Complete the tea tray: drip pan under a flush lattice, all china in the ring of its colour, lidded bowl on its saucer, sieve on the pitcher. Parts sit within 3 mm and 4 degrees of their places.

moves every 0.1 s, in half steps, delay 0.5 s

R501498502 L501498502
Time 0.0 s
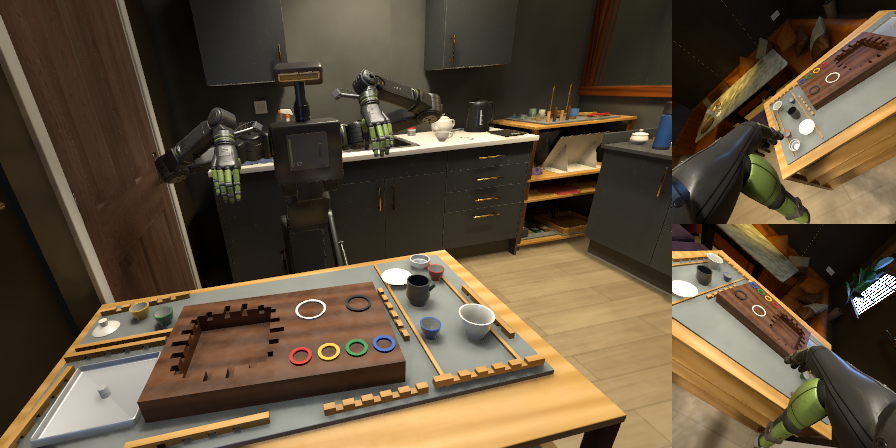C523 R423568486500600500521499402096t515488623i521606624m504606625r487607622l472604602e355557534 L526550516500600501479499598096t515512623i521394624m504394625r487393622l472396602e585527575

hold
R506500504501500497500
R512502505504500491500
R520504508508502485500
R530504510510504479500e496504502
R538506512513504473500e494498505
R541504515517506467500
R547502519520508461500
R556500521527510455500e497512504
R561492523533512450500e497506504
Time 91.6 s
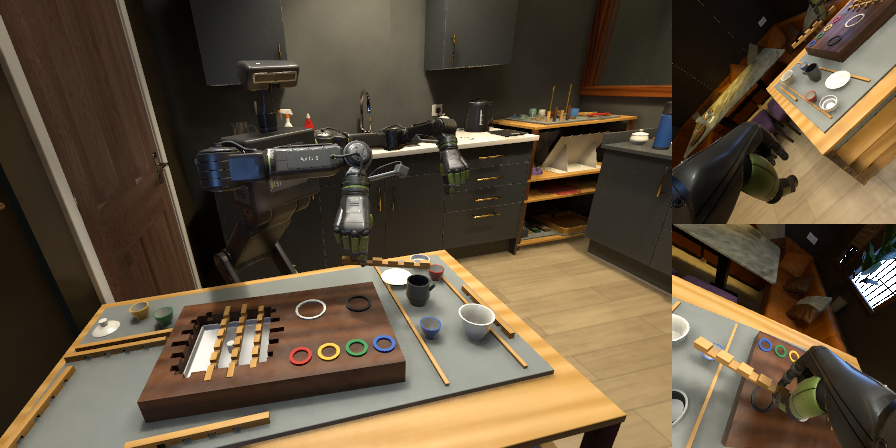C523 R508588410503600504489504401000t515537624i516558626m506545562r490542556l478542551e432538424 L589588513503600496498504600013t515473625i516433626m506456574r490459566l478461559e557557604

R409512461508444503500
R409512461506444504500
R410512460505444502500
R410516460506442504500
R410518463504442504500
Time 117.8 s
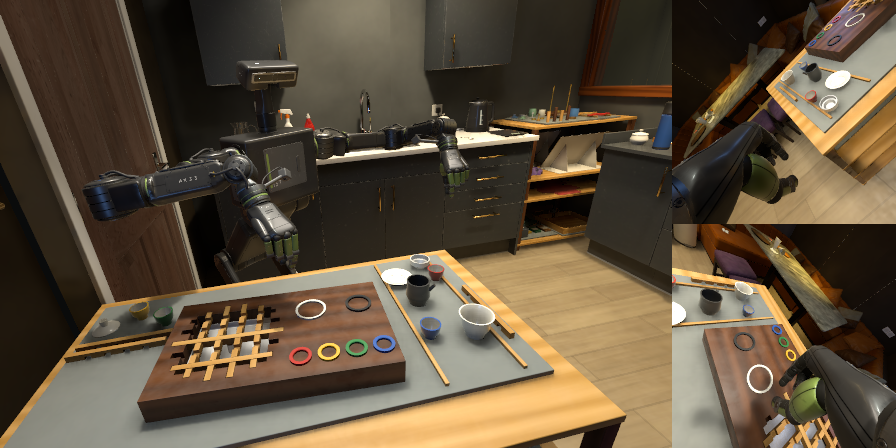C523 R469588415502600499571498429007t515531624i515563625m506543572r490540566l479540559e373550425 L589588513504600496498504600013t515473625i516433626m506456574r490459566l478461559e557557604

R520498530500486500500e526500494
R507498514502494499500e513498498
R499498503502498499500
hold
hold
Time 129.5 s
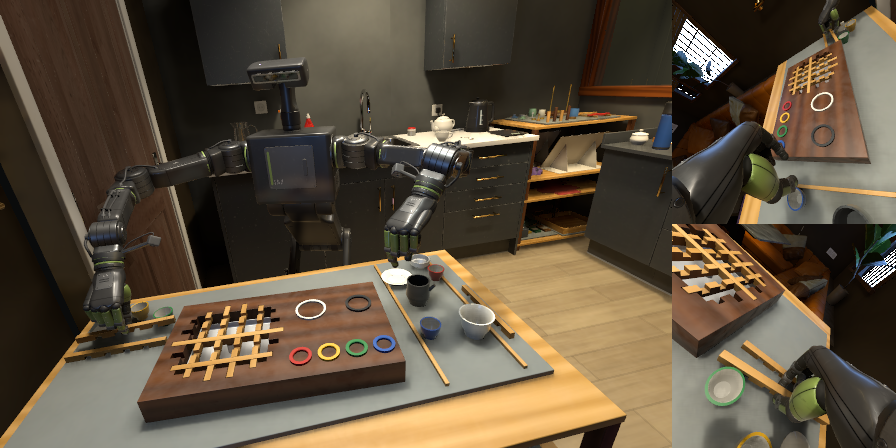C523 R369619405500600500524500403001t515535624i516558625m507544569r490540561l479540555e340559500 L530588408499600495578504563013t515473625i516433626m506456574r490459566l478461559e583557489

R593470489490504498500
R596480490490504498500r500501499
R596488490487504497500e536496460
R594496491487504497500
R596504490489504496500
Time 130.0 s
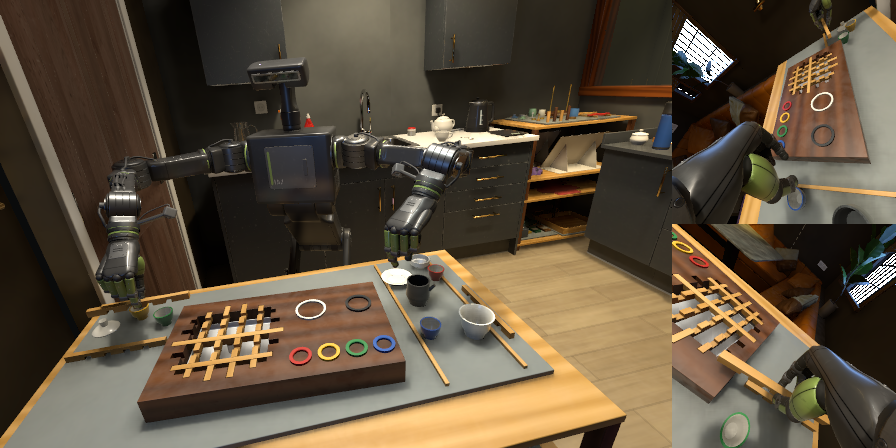C523 R383603404501600494522494403001t515535624i516558625m507544565r490541559l479540553e342552497 L530588408499600495578504563013t515473625i516433626m506456574r490459566l478461559e583557489

R594518491490504498500
R588526492490504498500
R572538493490504498500e548530467
R553544494493502499500e541530475
R529540499e528522484
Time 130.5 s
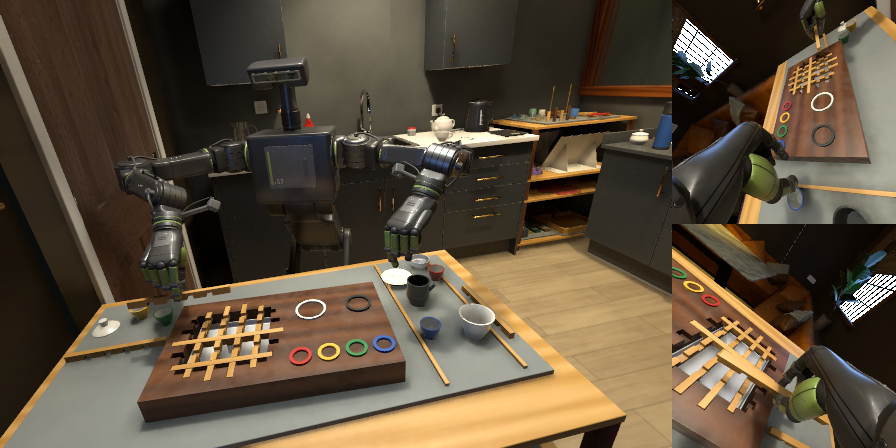C523 R412597399502598483517482403001t515535624i516558625m507544565r490542557l478541552e352551486 L530588408499600495578504563013t515473625i516433626m506456574r490459566l478461559e583557489

R510530502497500499500e512516494
R501512502e505510497
R499502503e504504498
Re504502498
hold
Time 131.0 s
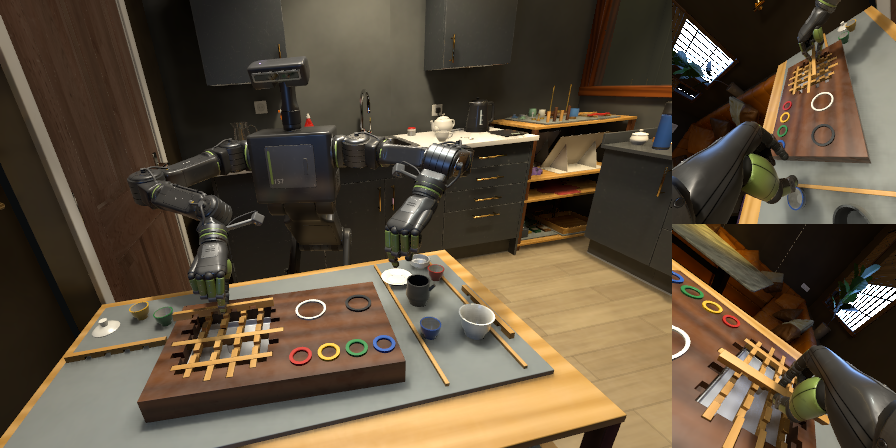C523 R434606396503597475514474404001t515535624i516558625m507544565r490542557l478541552e365558476 L530589408499600495578504563013t515473625i516433626m506456574r490459566l478461559e583557489

hold
R496500502498502496500
R494504501496504496500
R494506501494506496500
R496506502494504496500
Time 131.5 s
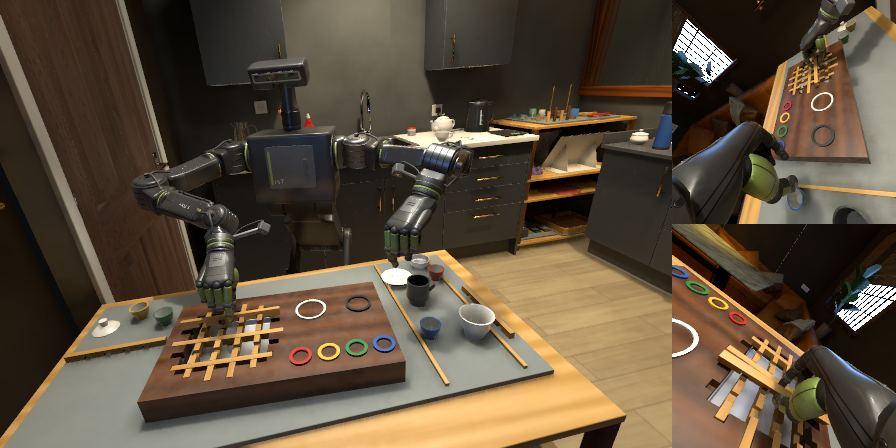C523 R436610396503596473514473405001t515535624i516558625m507544565r490542557l478541552e367561475 L530588408499600495578504563013t515473625i516433626m506456574r490459566l478461559e583557489

R499506503496502497500
R499506503
R496506502501500502500
R495504503500500504500
R496502504
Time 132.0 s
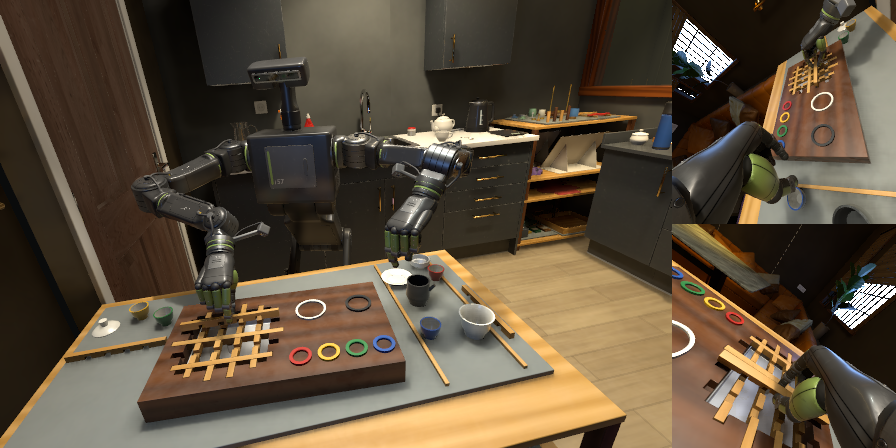C523 R435611396505596471510471405001t515535624i516558625m507544565r490542557l478541552e366563476 L530588408499600495578504563013t515473625i516433626m506456574r490459566l478461559e583557489

R497500508501500502500
R497502504514500502500
R500502496526500503500
R501504493531500504500t502505499i501492498
R501506493531500504500
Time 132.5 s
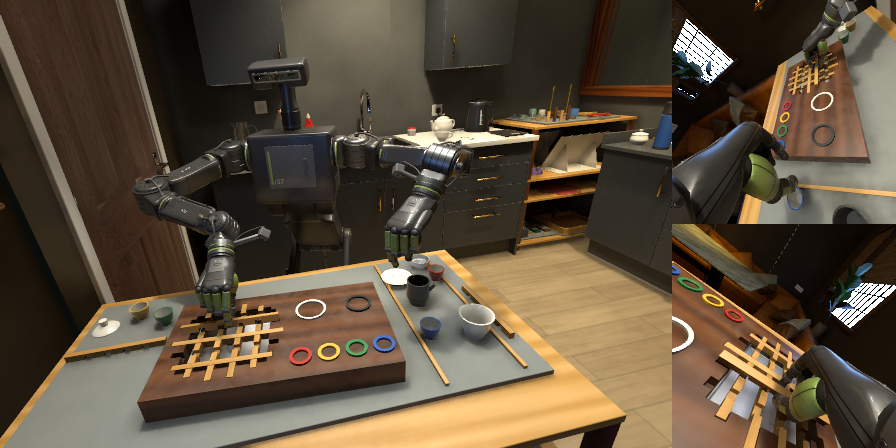C523 R435613396504595470510469405001t515535624i516558625m507544565r490542557l478541552e366564476 L530588408499600495578504563013t515473625i516433626m506456574r490459566l478461559e583557489

R500506496521500503500
R499506498
R498504501t501507498
hold
hold
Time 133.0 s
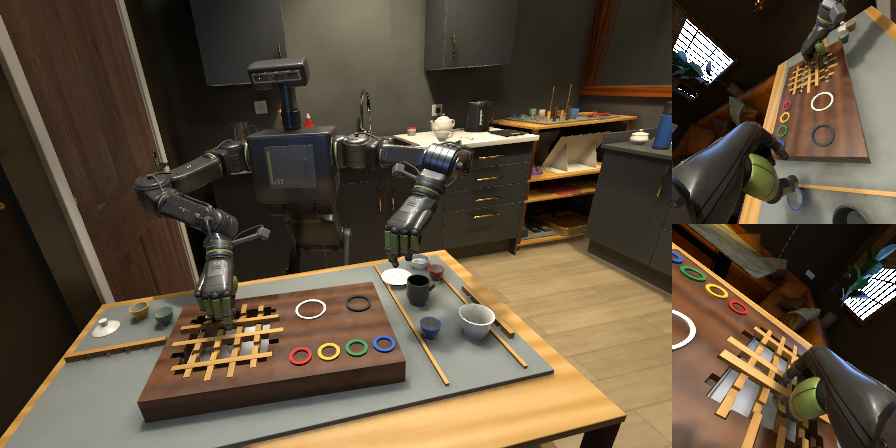C523 R435615396501599485510485402001t515536624i516559625m507544565r490542557l478541552e370561473 L530588408499600495578504563013t515473625i516433626m506456574r490459566l478461559e583557489

R499496503i501495498 L514498502501490502500t500501500i499498500
Rt500503499i500498499 L534500501503478501500
Rt500499500i500501500 L556504501504462503500
R498494501t500497500i500502500 L576512500507450505500
R499480503t501496500i500503500 L592520501508442507500
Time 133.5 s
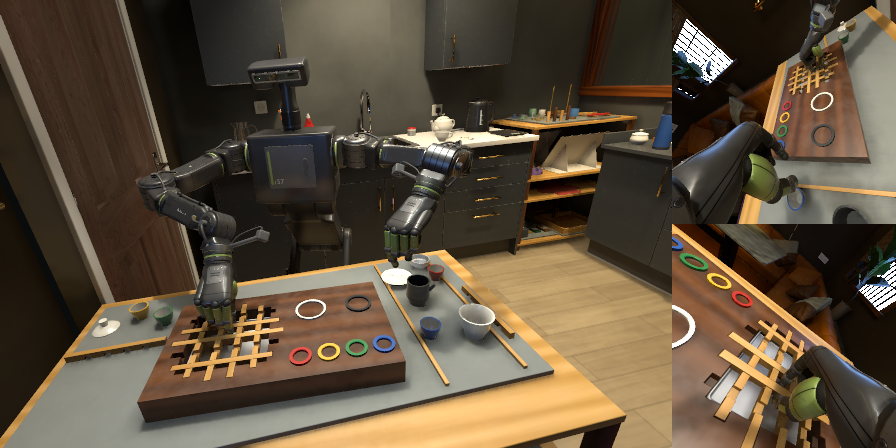C523 R435617395500600495510495401001t516535624i516558625m507544565r490542557l478541552e373560472 L530588408499600495578504563013t515473625i516433626m506456574r490459566l478461559e583557489

R498464505t500498500 L598530500506436508500
R488448520m500500502r500500502l500500502e481470507 L594538500504436507500
R478434536502498499500m500498504r500499504l501498503e467458514 L590546501504440507500
R467432555502496499500m500499507l501498503 L584556502502444508500
R461438569502494499500l501499503 L574566501502450508500
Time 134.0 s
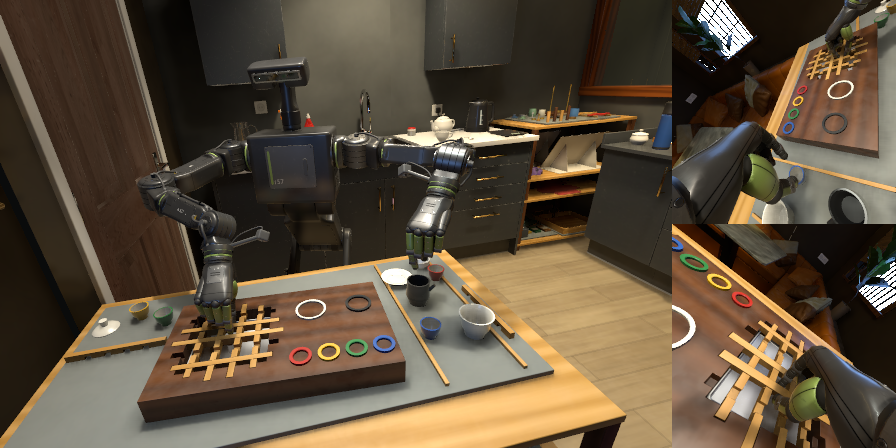C523 R435616395500600495510495401003t515533624i516559625m507544565r490542557l478541552e373560472 L542590408497600498558503581015t515474625i515432626m506456574r490459566l478461559e587556496

R456444576503494501500m499501504r500500502l500499503 L558572500501462506500
R453452580504494500500l500500502 L540570500499474503500
R453456584504494500500m500500502r500500502l500500502 L521558503498484501500
R451460585503494501500m500500502r499500502e443478560 L505536502
R450466588503494501500l500500502e444480566 L499516503500498500500
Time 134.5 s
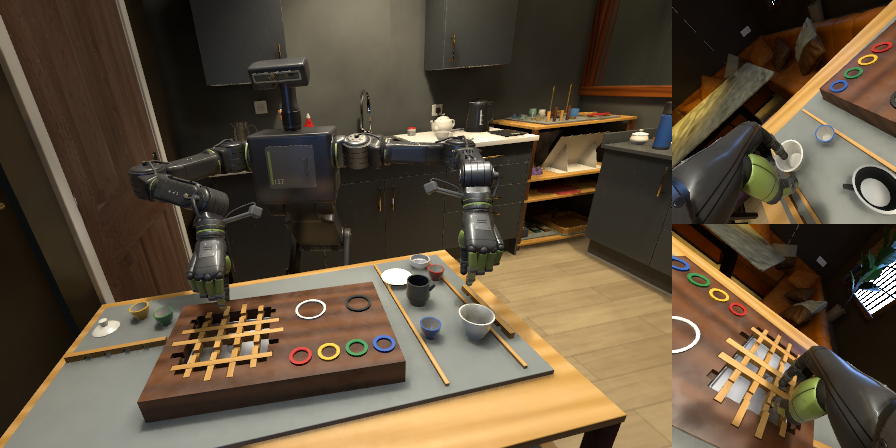C523 R431602402500600495512495401006t515531624i516562625m507543569r490541561l479539555e365552476 L568603407489599499503501600015t515474625i515432626m506456574r490459566l478461559e591556506

R450472588504494500500r500500502e445488573
R454478582504494500500
R460486572r500499501
R469492554502496499500
R480496535
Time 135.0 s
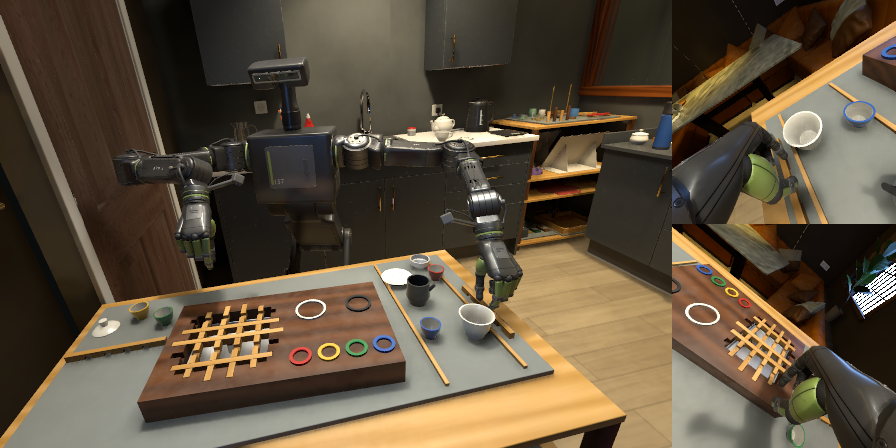C523 R418589424500600497517497402006t515531624i516562625m506543574r490541564l479539558e348546490 L578620407486599497481501598015t515474625i515432626m506456574r490459566l478461559e591558507

R488498517503498501500
hold
R498498501
hold
hold
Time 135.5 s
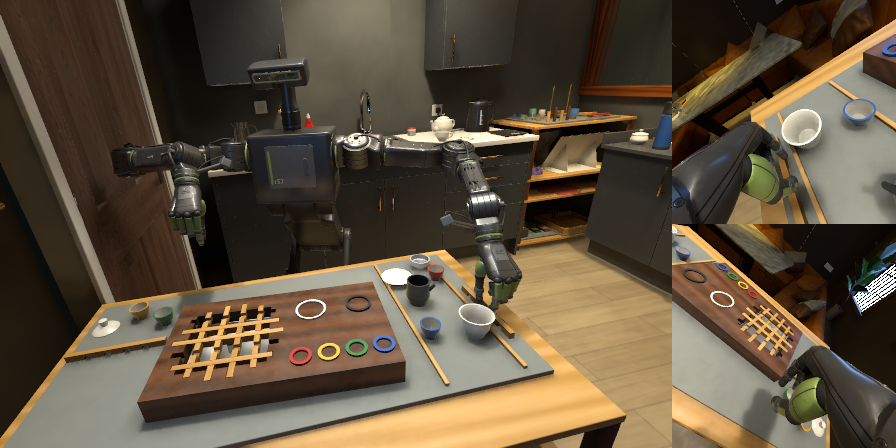C523 R407585444500600499522499402006t515531624i516562625m506543574r490540566l478539560e336545509 L578620407485599497480500598015t515474625i515432626m506456574r490459566l478461559e591558507

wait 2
L496496502
R496500502
hold
R497498504
hold
L498500501500500496500
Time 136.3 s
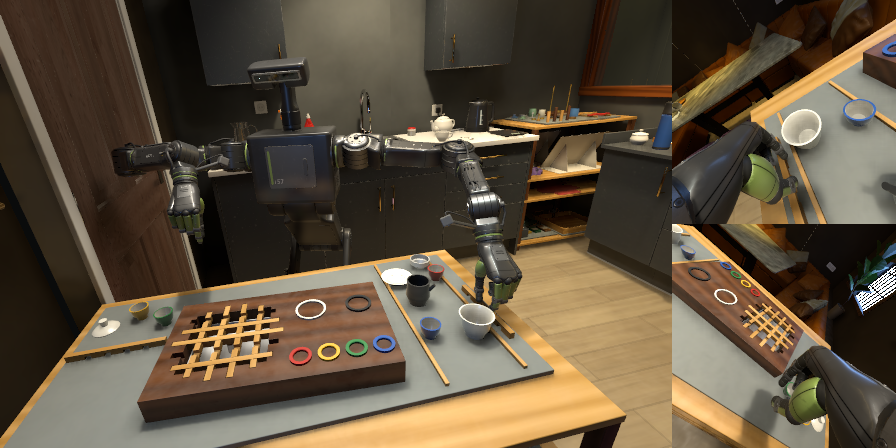C523 R406585446500600500523500403006t515531624i516562625m506543574r490540566l478539560e335545511 L578621407485599497480500598015t515474625i515432626m506456574r490459566l478461559e591558507

L498504501502500486500
L496508502504500480500
L496512500504500482500
L498516501503500487500
L498520501
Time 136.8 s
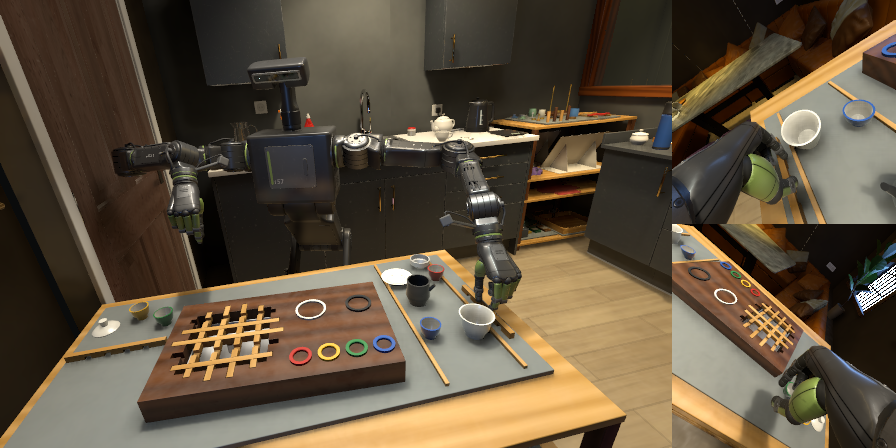C523 R406585447500600500523500403006t515531624i516562625m506543574r490540566l478539560e334545511 L578620407486599497480500598015t515474625i515432626m506456574r490459566l478461559e591558507

L502514504
L509504504
L514498506
L516498505
L509498504
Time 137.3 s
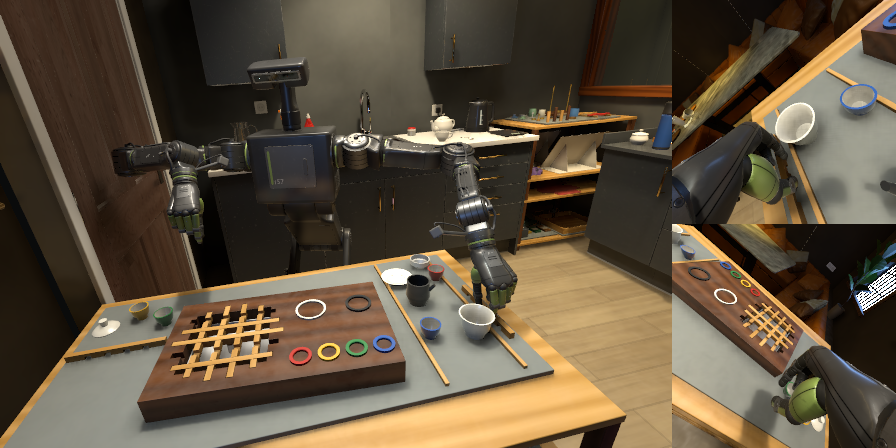C523 R406585447500600500523500403006t515531624i516562625m506543574r490540566l478539560e334545511 L578625407499600500481500598015t515474625i515432626m506456574r490459566l478461559e590560504

L499496503t500501500
L494496501
L491496500
L491488500
L496472500
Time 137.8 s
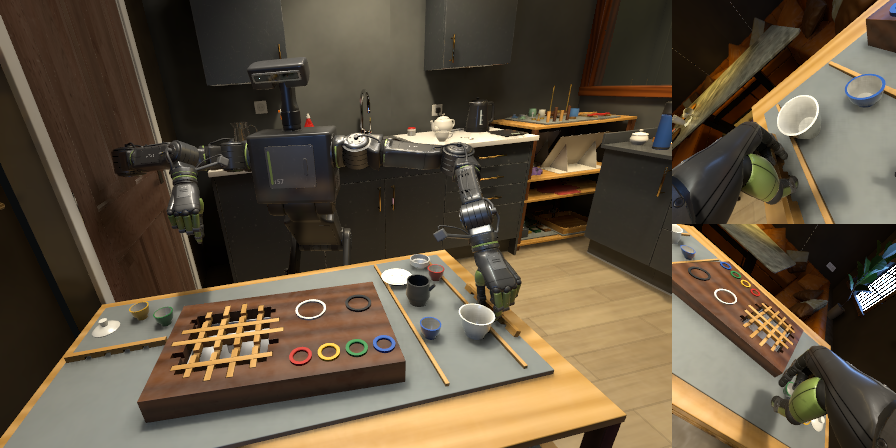C523 R406585447500600500523500403006t515531624i516562625m506543574r490540566l478539560e334545511 L581626407499600500480500598015t515474625i515432626m506456574r490459566l478461559e590560505

L499464503500494500500
L500464504499484498500
L501470506499470498500
L501478506500454500500
L501484506500444500500e494498479
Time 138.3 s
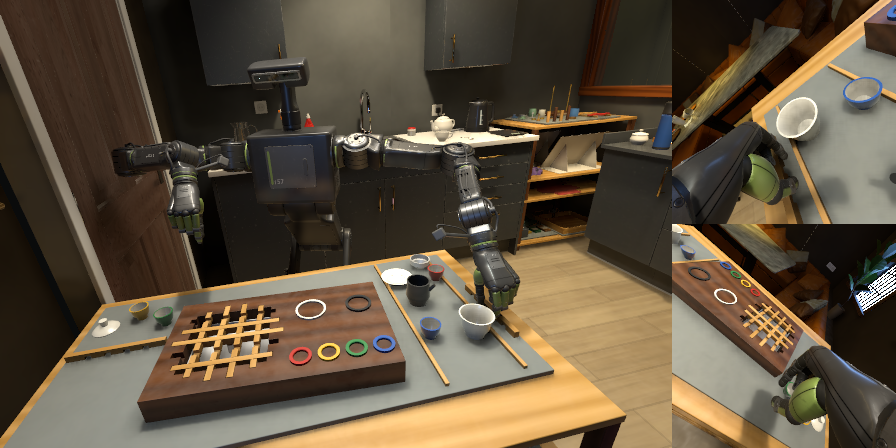C523 R406585447500600500523500403006t515531624i516562625m506543574r490540566l478539560e334545511 L580625407499600500481500598016t515475625i515432626m506456574r490459566l478461559e590560504

L503488505500438500500
L504492507500436500500
L502496508500436500500
L504496507500436500500
L504498507500436500500
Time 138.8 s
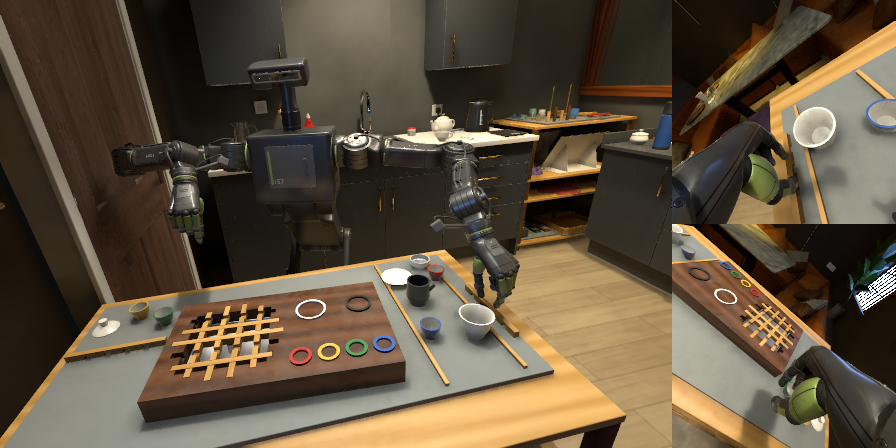C523 R406585447500600500523500403006t515531624i516562625m506543574r490540566l478539560e334545511 L580618408500600500454500589016t515475625i515432626m506456574r490459566l478461559e590559504

L503500510500436500500
L503504510500436500500
L504506507500438500500
L503508505500444500500
L501508506501456497500
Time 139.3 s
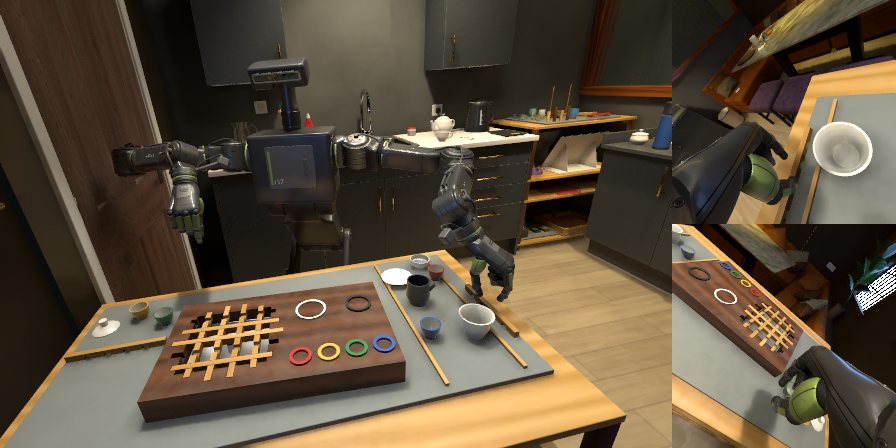C523 R406585447500600500523500403006t515531624i516562625m506543574r490540566l478539560e335545511 L582617410499600500412499547016t515475625i515432626m506456574r490459566l478461559e586561495

L501510506501470497500
L500508504500484500500
hold
hold
L498498501500500500500
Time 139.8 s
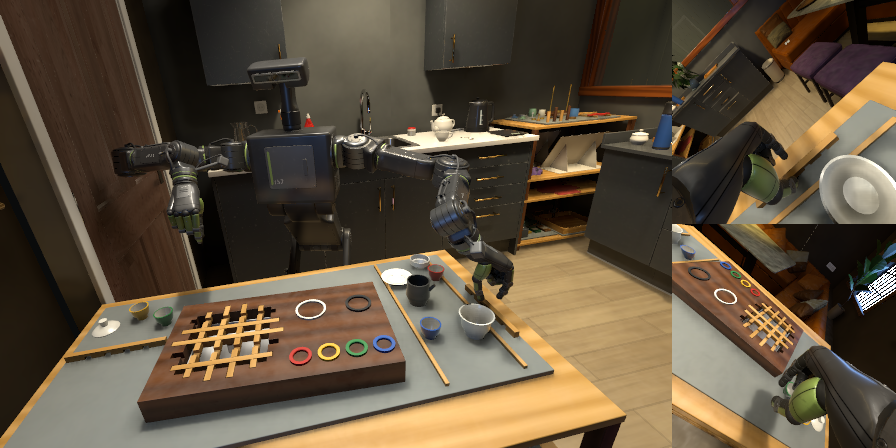C523 R406585447500600500523500403006t515531624i516562625m506543574r490540566l478539560e334545511 L583619411499600500400499492016t515475625i515432626m506456574r490459566l478461559e579565484

hold
hold
L501508502t500494500i501507500e500496500
L502520504500498500500
L502522504t500494500i501507500
L499520503t500494500i501507500
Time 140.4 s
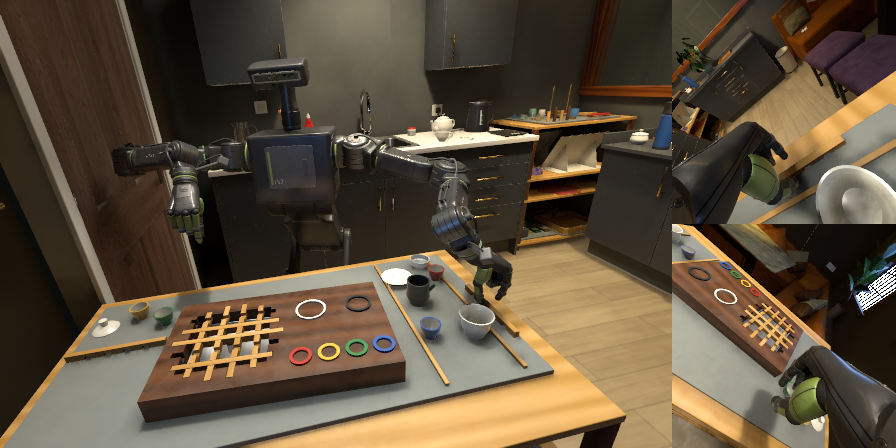C523 R406585447500600500523500403006t515531624i516562625m506543574r490540566l478539560e334545511 L583621412499600500402499481016t515475625i515432626m506456574r490459566l478461559e576567481

Lt500495500i501507500
Lt500495500i501507500
Lt500498499i500504499
L499498503t500493498i500508497m500500499r500500498l501500499
Lt501491497i501509496m500500497r500500497l501500497
